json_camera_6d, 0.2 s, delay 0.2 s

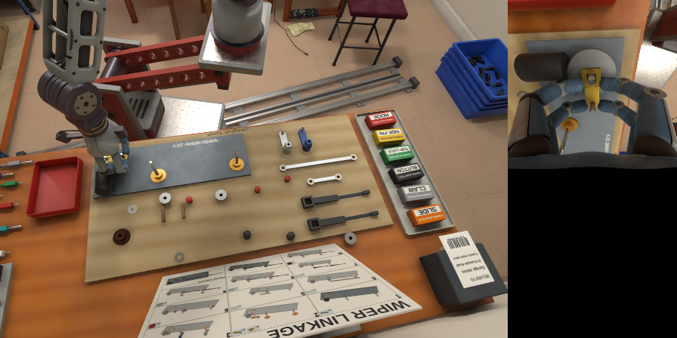R -353 -24 745, -6 45 89, -18 -88 44, 19, tips 18 -18 130, 18 17 130, -18 15 130, -18 -15 130. Base. Camera 1508, 5 -45 -89
{"arm": {"position": [-0.353, -0.024, 0.745], "rotation": [-0.981, 0.136, -0.137, -0.183, -0.881, 0.436], "gripper": 0.019, "thumb": [0.018, -0.018, 0.130], "index": [0.018, 0.017, 0.130], "middle": [-0.018, 0.015, 0.130], "ring": [-0.018, -0.015, 0.130]}, "base": [0.000, 0.000, 0.000]}

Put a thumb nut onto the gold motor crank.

{"arm": {"position": [-0.353, -0.024, 0.746], "rotation": [-0.982, 0.136, -0.134, -0.182, -0.882, 0.434], "gripper": 0.021, "thumb": [0.018, -0.018, 0.130], "index": [0.018, 0.018, 0.130], "middle": [-0.018, 0.016, 0.130], "ring": [-0.018, -0.016, 0.130]}, "base": [0.000, 0.000, 0.000]}
